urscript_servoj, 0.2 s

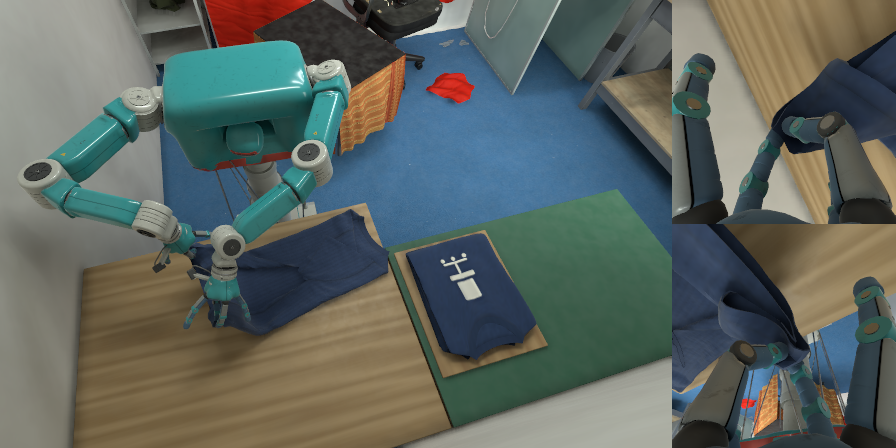R joints 83 60 -70 107 -76 87 49, 423 -198 184, -12 11 -99, -96 -26 9, 0, tips 0 -4 121, 75 0 122, 0 7 125, -76 0 122. L joints 97 3 -82 46 -115 48 -91, 644 -138 186, 64 -32 -70, -77 -34 -54, 0, tips 0 7 120, 75 0 122, 0 -5 125, -75 0 122. Torso joints 413. Base. Camera 966 95 1132, -49 10 -86, 21 98 0
servoj([1.4471, 1.0477, -1.2215, 1.8635, -1.3215, 1.5241, 0.8555]) # right
rq_move(255) # right
set_thumb([0.000, -0.004, 0.121]) # right
set_index([0.075, 0.000, 0.122]) # right
set_middle([0.000, 0.007, 0.125]) # right
set_ring([-0.076, 0.000, 0.122]) # right
servoj([1.6919, 0.0552, -1.4349, 0.7950, -2.0084, 0.8335, -1.5910]) # left
rq_move(255) # left
set_thumb([0.000, 0.007, 0.120]) # left
set_index([0.075, 0.000, 0.122]) # left
set_middle([0.000, -0.005, 0.125]) # left
set_ring([-0.075, 0.000, 0.122]) # left
set_torso([0.413])
set_base([0.000, 0.000, 0.0000])

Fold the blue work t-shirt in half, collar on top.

servoj([1.4484, 1.0466, -1.2271, 1.8666, -1.3314, 1.5266, 0.8603]) # right
set_thumb([0.000, 0.023, 0.097]) # right
set_middle([0.000, -0.035, 0.076]) # right
servoj([1.6893, 0.0491, -1.4366, 0.7869, -2.0104, 0.8285, -1.5918]) # left
set_thumb([0.000, -0.017, 0.099]) # left
set_middle([0.000, 0.036, 0.076]) # left
set_ring([-0.076, 0.000, 0.122]) # left
set_base([0.000, 0.000, 0.0005])
